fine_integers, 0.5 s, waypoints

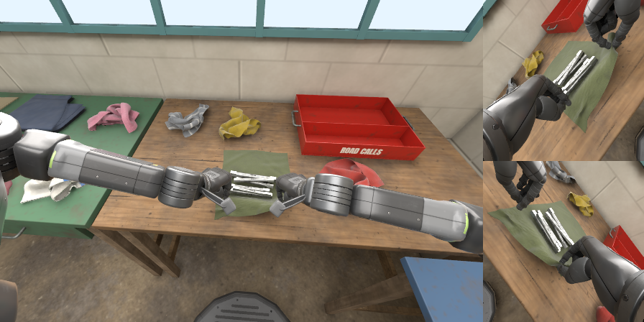R 400 -94 849, 0 0 -100, 92 40 0, 0, tips 16 42 122, 17 56 124, 7 45 63, -10 43 56, -22 42 51. L 408 86 849, 4 -2 -100, -91 41 -4, 0, tips 14 -55 116, 23 -48 125, 4 -50 124, -13 -51 122, -28 -52 110. Base. Head 4 46. Camera 95 6 1373, 66 5 -75, 7 -100 0
40046,-9421,84886,17236,26235,45,0,1607,4238,12210,1677,5614,12390,671,4490,6281,-993,4302,5618,-2200,4202,5090,40758,8595,84903,-16891,26192,-560,0,1423,-5451,11623,2320,-4843,12464,359,-5046,12436,-1271,-5069,12196,-2803,-5249,10961,0,0,0,701,8037

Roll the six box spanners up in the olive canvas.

40035,-9443,84876,17236,26234,45,0,2006,7426,10395,2275,2398,10484,666,4474,6336,-1003,4251,5595,-2166,4210,5084,40051,8663,85289,-16936,26267,-403,1210,1042,-3233,12079,2635,-6089,12824,364,-5903,12616,-1270,-5949,12190,-2841,-6122,10958,-3,8,0,716,8038
